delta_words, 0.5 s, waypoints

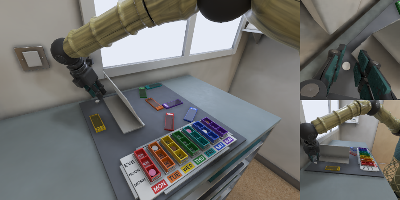R -230 338 588, 20 89 40, 89 0 -45, 28. Base. Camera 398, 2 53 85, 100 -4 0

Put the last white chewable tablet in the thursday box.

R down 21 away 1 tipaway 0 B500500500
